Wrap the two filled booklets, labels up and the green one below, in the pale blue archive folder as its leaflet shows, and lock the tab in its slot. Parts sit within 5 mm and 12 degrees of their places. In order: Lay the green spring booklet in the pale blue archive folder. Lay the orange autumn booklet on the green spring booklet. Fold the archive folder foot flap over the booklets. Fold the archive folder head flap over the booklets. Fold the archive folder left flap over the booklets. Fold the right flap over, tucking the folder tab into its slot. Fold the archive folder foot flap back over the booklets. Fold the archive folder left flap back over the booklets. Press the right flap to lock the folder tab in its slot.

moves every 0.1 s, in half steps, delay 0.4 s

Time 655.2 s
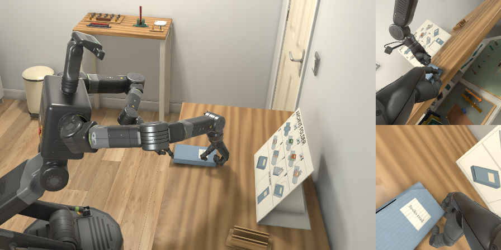C531 R536766612457590495587543523024t515516607i517568605m506544574r490540566l479539560e481696554 L485769627539592494417538540000t533422595i526380617m505460564r490462559l478462555e443733720

R510496501i498511503 L484498522i501513506
L487498544i502510505e479494544
Ri499502500 L492500561e470490558
L500498563i502507502e466488558
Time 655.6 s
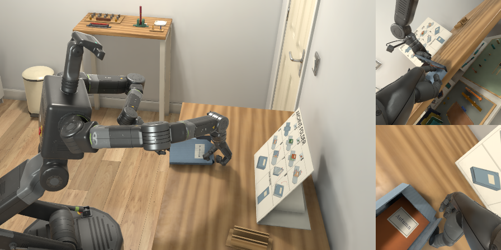C531 R539766612456590495587544524025t516516607i518568606m506544574r490540566l479539560e482697556 L484770627538592494416537539000t533422595i527379616m505460564r490462559l478462555e443733720

L504500550i500506502e473494544
L507500530i499506502e483496526
L504500514
hold
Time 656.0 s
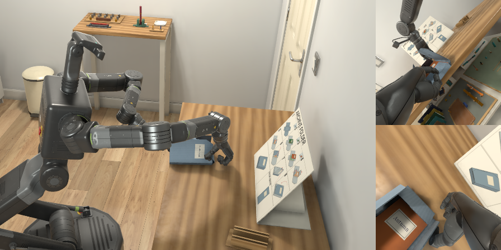C531 R540766612456590495587544524028t516516607i516576607m506544574r490540566l479539560e482697557 L482769636539592494416538539000t533422595i530388621m505460564r490462559l478462555e440732727

hold
Li498503501
hold
R499496502t500499501i500502501
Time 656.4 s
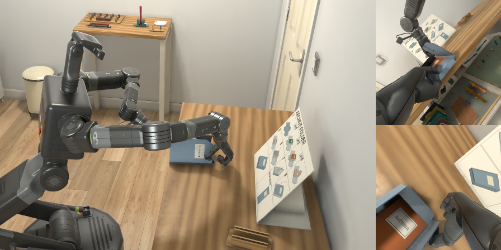C531 R540766612456590495587544524029t516516607i516576607m506544574r490540566l479539560e482697557 L483769641538592494416538539000t533422595i530391621m505460564r490462559l478462555e436731733

R510490501t499493508i499508509 L495498496500494500500
R523482501500502500500t499490514i499513517 L489494490500488500500
R544470502498504499500t499485515i499516515 L481490487500488500500
R560460503498506499500t499483509i500514508 L473488487i499502501
R556462521496508499500t501484503i501520499 L468496487
R542462545494512498500t502488500i501512498 L467504485i500499500
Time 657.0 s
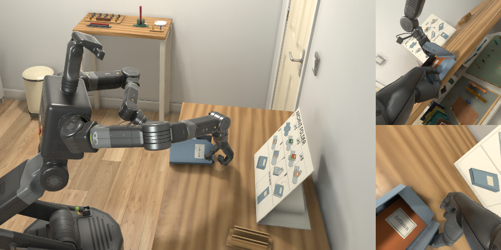C531 R541766612456590495587544524032t516515609i516580610m506544574r490540566l479539560e482697557 L483769641539592494416538538000t533422595i529391622m505460564r490462559l478462555e436731733

R516464566492514497500t500494499i500507499 L472514484e510510482
R496472575492518497500t499497499 L479520487i501498499e508512484
R470484566494520498500 L491520489i501498499e504512489
R446498549496520499500 L500514494
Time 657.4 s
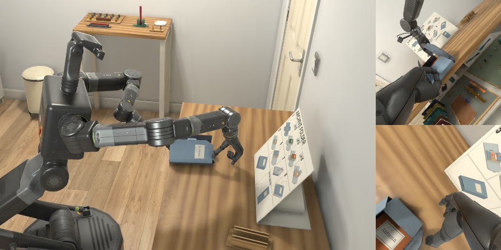C531 R551760613456590496588544520062t515494624i515599625m506544574r490540566l479539560e485699567 L479768639539592496414538534000t533422595i528393622m505460564r490462559l478462555e438733729

R434512527498514499500 L509508497
R435524512500508500500e491476463 L515502499
R453524503e493488470 L523500501
R468518500 L527498502
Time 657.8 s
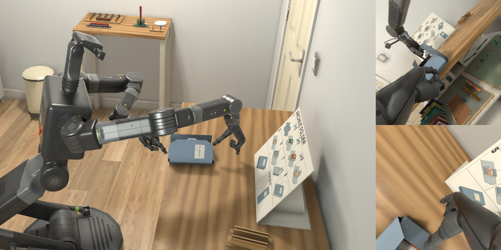C531 R551755627456590497590544506072t515487623i515604624m506544574r490540566l479539560e485696580 L475772636539592497414538534000t533422595i529391622m505460564r490462559l478462555e440735725

R483506501 L527498502
L523498501
R497498501 L516496501
L512496502
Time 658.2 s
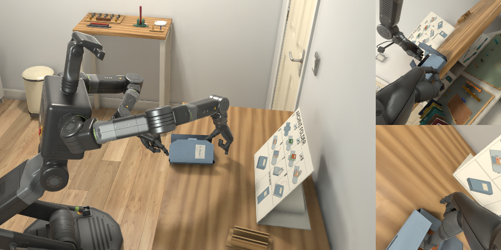C531 R541759630456590499590544501072t515487623i515604624m506544574r490540566l479539560e484692574 L478773635539592497414537534000t533422595i529390621m505460564r490462559l478462555e440736725

hold
Li500499500
hold
hold
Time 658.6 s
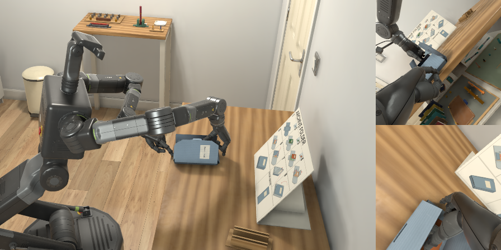C531 R539760630456590499590544502072t515487623i515604624m506544574r490540566l479539560e484692573 L483773635538592497414537534000t533422595i529391621m505460564r490462559l478462555e440735725

R489498501500502500500 L499498502
R480498502 L499498502500502500500i500498499
R477496501501502498500 L501498503
R479492499 L504498501
R481492500 L504498501
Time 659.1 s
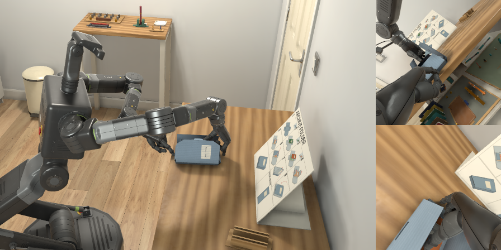C531 R539760630456590499590544502072t515487623i515604624m506544574r490540566l479539560e484693573 L484773636539592497414537534000t533422595i529391622m505460564r490462559l478462555e440735725

R481492500 L504498501
R480494502 L504500501
R483496501i500499500
hold
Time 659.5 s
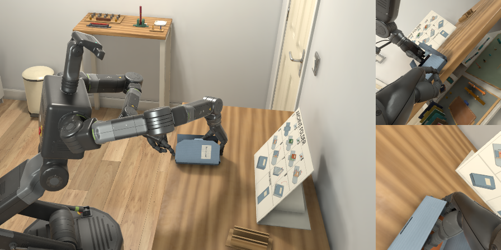C531 R536759630457590500590543501072t515487623i515606624m506544574r490540566l479539560e483691570 L485773636539592496414537535000t533422595i529391622m505460564r490462559l478462555e440735726

R494498500
Li499497499
hold
hold
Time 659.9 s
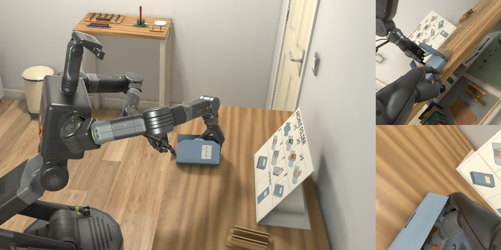C531 R533759630457590500590543501073t515487623i515607623m506544574r490540566l479539560e483690568 L485773636539592496414538535000t533422595i529391622m505460564r490462559l478462555e440735726

Ri500499500
hold
R500498500 L499498502
R506498500 L496496499i499497498
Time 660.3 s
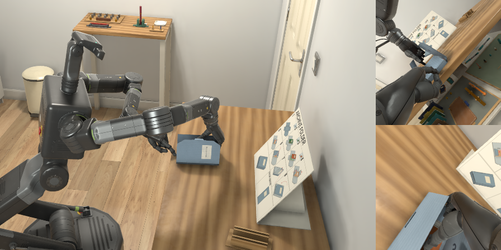C531 R533759630457590500590543501072t515487623i515606624m506544574r490540566l479539560e482690568 L485773636539592496414538535000t533422595i529390622m505460564r490462559l478462555e440735726

R515496499 L492490497
R517494499 L488480498501500503500e505482497
R515490501 L490468499501500504500i500499500e507472498
R508482501i500504498 L502462501502500507500i500499500
